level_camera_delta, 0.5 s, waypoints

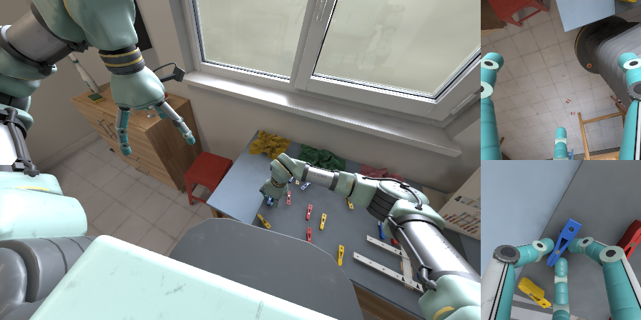R 136 653 324, -3 100 1, 89 4 -46, 21, tips 0 -19 147, 15 10 147, -17 10 147. L -199 261 307, 0 100 0, 96 0 -28, 142, tips 0 82 147, 71 -41 147, -71 -41 147. Base. Camera 680, 0 76 64, 100 0 0

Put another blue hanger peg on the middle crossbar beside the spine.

R500499500500500500479t500509495i492494495m508494495 L500500500500500500500 B500500500
